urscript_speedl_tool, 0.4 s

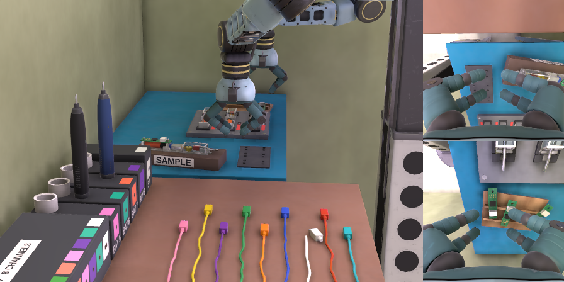R 144 471 1972, 0 100 8, -100 0 8, 41, tips 19 -28 112, 19 29 114, -19 29 114, -19 -31 116. L 52 451 1477, 0 100 0, -99 0 12, 20, tips 18 18 109, 19 -19 109, -19 -18 109, -19 18 109. Base. Camera 526, 0 30 95, 100 0 0

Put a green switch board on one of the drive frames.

speedl(in_tool([-0.003, 0.000, 0.027, 0.00, 0.02, 0.01]), a=5) # right
rq_move(198) # right
set_thumb([0.001, 0.016, -0.003]) # right
set_index([0.000, -0.012, -0.003]) # right
set_middle([0.000, -0.008, -0.003]) # right
set_ring([0.000, 0.016, -0.006]) # right
speedl(in_tool([0.000, 0.000, 0.000, 0.00, 0.00, 0.00]), a=5) # left
rq_move(209) # left
set_thumb([0.000, 0.000, 0.000]) # left
set_index([0.000, 0.000, 0.000]) # left
set_middle([0.000, 0.000, 0.000]) # left
set_ring([0.000, 0.000, 0.000]) # left
set_base([0.000, 0.000, 0.000])
